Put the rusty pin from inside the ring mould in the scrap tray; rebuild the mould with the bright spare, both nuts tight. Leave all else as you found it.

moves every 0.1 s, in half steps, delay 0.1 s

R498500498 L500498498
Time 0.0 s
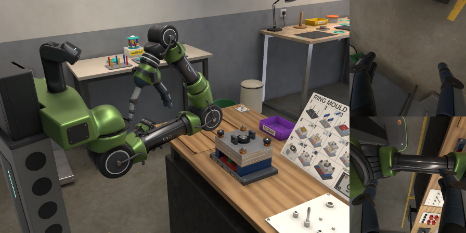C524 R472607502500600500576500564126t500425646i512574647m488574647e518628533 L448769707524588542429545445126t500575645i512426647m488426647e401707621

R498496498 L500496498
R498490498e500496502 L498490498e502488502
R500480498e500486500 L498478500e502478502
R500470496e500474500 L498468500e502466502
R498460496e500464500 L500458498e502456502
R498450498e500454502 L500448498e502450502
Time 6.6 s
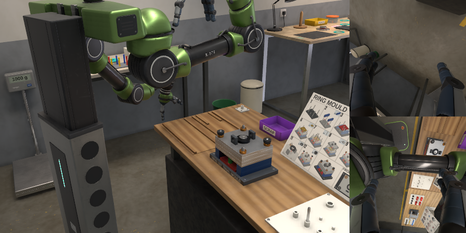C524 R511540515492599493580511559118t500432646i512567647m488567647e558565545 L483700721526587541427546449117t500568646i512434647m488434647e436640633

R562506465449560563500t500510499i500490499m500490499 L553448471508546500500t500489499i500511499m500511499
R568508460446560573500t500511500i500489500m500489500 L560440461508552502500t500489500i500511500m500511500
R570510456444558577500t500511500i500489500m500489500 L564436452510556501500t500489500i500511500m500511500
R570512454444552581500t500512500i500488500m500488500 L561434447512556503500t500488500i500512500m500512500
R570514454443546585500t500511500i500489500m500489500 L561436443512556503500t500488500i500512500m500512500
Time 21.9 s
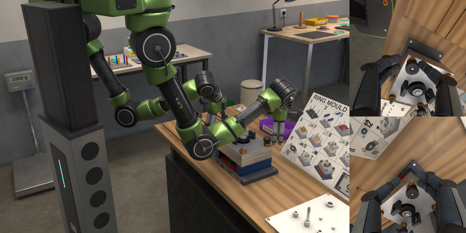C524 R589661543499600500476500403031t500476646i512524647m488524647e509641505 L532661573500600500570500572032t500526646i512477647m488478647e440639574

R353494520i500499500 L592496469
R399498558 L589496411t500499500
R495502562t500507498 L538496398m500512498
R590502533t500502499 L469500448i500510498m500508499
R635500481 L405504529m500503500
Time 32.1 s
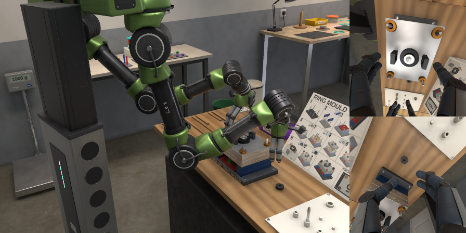C524 R581660512500600500459500409036t500473645i512526647m488526646e497645497 L559654558492600497589508545111t500565646i512436647m488436647e466622567

L500534496
L498532500
L496530500
L496520500
hold
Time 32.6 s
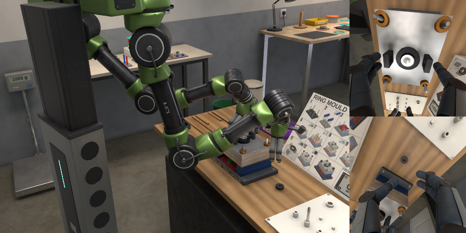C524 R581660512500600500459500409036t500473645i512526647m488526646e497645497 L559661557493600496590508543111t500565646i512436647m488436647e465624568

L498502500
hold
hold
hold
Lt500496500i500505500m500504500
hold
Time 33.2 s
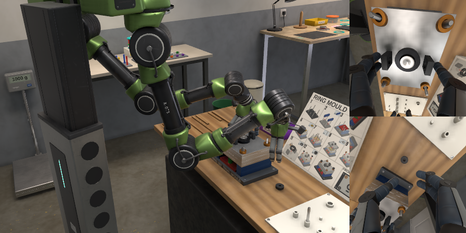C524 R581660512500600500459500409036t500473645i512526647m488526646e497645497 L560662557493600496590508544111t500565646i512436647m488436647e465624568

Lt500496500m500504500
Lt500496500i500505500m500504500
Lt500496500i500505500m500504500
Lt500496500i500501500m500504500
Lt500496500i500499500m500499500
Lt500496500m500499500
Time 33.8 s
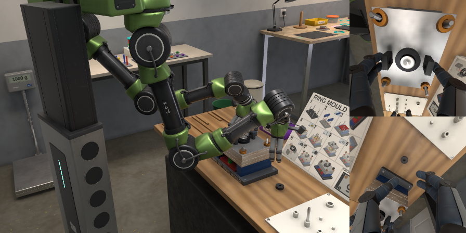C524 R581660512500600500459500409036t500473645i512526647m488526646e497645497 L559662557493600496590508544098t500557646i512442646m488442647e464624568

Lt500496500
Lt500500499i500501500m500501500
Lt500483500i500516501m500515501
Lt500465496i500531500m500530500
Lt500452490i500541497m500540497
hold
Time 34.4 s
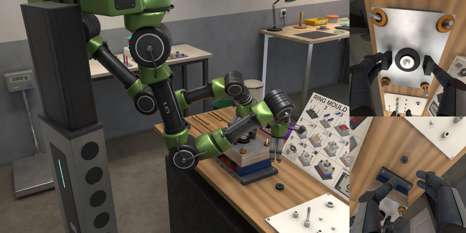C524 R581660512500600500459500409036t500473645i512526647m488526646e497645497 L560662557493600496590508544091t500552645i512443647m488443647e465624568

Lt500452488i500543495m500543495
hold
hold
Rt500507500i500492500m500492500 L496492500
Rt500501500i500498500m500499500 L496490500
Rt500507498i500494498m500494498 L496486500500500500500
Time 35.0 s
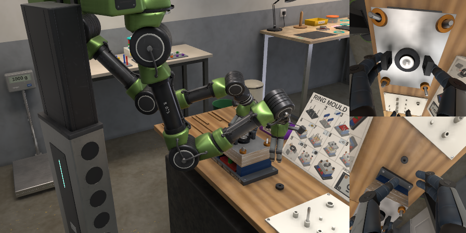C524 R581660512500600500459500409028t500477645i512522647m488522647e497645497 L560663557492600496590509544090t500550645i512443647m488443647e465623568

Rt500504500i500495500m500495500 L496482500
Ri500496500m500496500 L496476500500500500500
Ri500497501 L496472500
Rt500503501i500497501m500496501 L498464500
Rt500501500i500499500m500499500 L498454500
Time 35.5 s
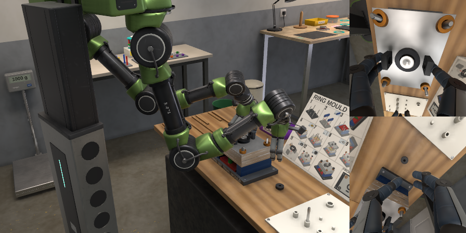C524 R581660512500600500459500409021t500480645i512518646m488519646e497645497 L559662557491600496589510544090t500550645i512443647m488443647e465624568

Rt500508497i500493498m500493498 L498448500
Rt500502500i500498500m500498500 L498446500
Rt500506498i500495498m500495498 L498434500
Rt500510496i500492497m500492497 L500432500
Rt500501500i500499500m500499500 L500434500
